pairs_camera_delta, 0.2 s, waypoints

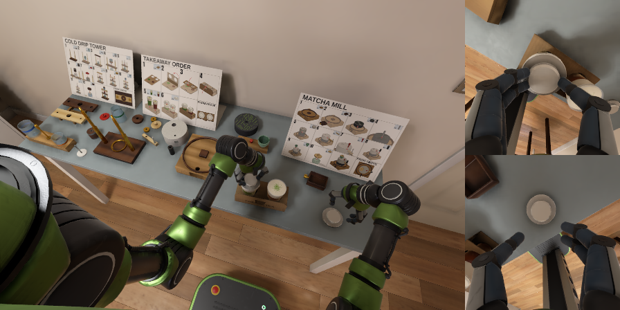R 394 198 817, 0 56 83, 68 60 -41, 58, tips 0 -38 146, 12 37 147, -12 37 146. L 68 92 869, 0 56 83, 97 -19 13, 42, tips 0 32 145, 12 -27 146, -12 -27 146. Base. Camera 910, 0 -56 -83

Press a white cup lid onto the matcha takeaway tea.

R: position x=+1 y=+0 z=+1 rotation rx=-0.1 ry=+0.0 rz=+0.0 thumb thumb_x=+0 thumb_y=+0 thumb_z=+0 index index_x=+0 index_y=+0 index_z=+0 middle middle_x=+0 middle_y=+0 middle_z=+0 | L: position x=+0 y=+6 z=+8 rotation rx=+0.0 ry=-0.1 rz=+0.0 grip=-14 thumb thumb_x=+0 thumb_y=-13 thumb_z=-3 index index_x=+0 index_y=+10 index_z=-3 middle middle_x=+0 middle_y=+11 middle_z=-3 | base forward=+0 left=+0 turn_left=+0.0
